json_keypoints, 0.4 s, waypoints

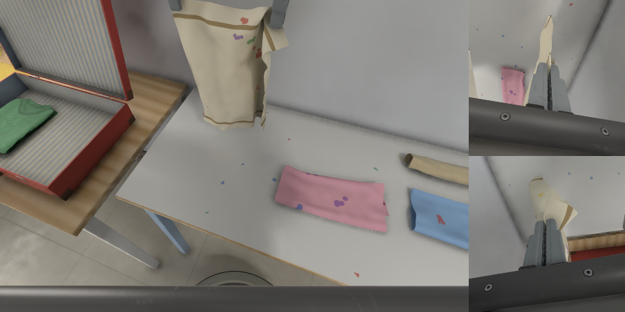R 529 -74 388, 9 4 -99, -94 35 -7, 2. L 595 106 388, 3 -12 -99, 93 -35 7, 2. Base. Head 0 55. Camera 122 -2 566, 57 0 -82, 0 -100 0
{"right": {"points": [517.5, -79.4, 507.1, 538.9, -78.1, 388.5, 518.5, -70.5, 386.9]}, "left": {"points": [592.0, 120.2, 506.9, 605.6, 102.1, 388.5, 585.0, 109.8, 387.1]}, "base": [0.0, 0.0, 0.000], "head": [0.001, 0.961]}

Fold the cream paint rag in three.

{"right": {"points": [518.4, -77.3, 506.1, 540.0, -76.4, 387.6, 518.9, -68.6, 385.9]}, "left": {"points": [592.5, 122.0, 506.0, 606.5, 103.4, 387.7, 585.1, 111.4, 386.1]}, "head": [0.002, 0.961]}
